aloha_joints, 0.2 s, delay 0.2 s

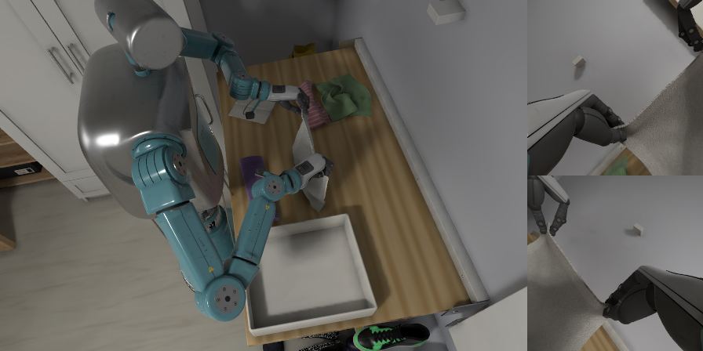R joints 20 58 -43 137 -1 -47 58, 442 -169 1032, 50 19 -85, 78 32 53, 0, tips 16 36 125, 21 50 125, 5 47 125. L joints 42 37 -72 134 -15 -79 70, 443 75 1032, 52 -11 -85, -83 18 -53, 0, tips 15 -38 126, 22 -53 127, 5 -49 125. Torso joints 389. Base. Camera 252 -715 1915, 2 55 -84, 98 -19 -11
[0.737, 0.653, -1.255, 2.332, -0.270, -1.377, 1.224, 0.00, 0.015, -0.038, 0.126, 0.022, -0.053, 0.127, 0.005, -0.049, 0.125, 0.343, 1.012, -0.753, 2.383, -0.024, -0.823, 1.011, 0.00, 0.016, 0.036, 0.125, 0.021, 0.050, 0.125, 0.005, 0.047, 0.125, 0.389, 0.000, 0.000, 0.000]

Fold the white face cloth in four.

[0.744, 0.608, -1.235, 2.202, -0.240, -1.334, 1.237, 0.00, 0.018, -0.067, 0.114, 0.019, -0.033, 0.117, 0.005, -0.042, 0.121, 0.412, 0.906, -0.802, 2.276, -0.025, -0.905, 0.993, 0.00, 0.018, 0.064, 0.114, 0.019, 0.034, 0.119, 0.005, 0.041, 0.121, 0.389, 0.000, 0.000, 0.000]
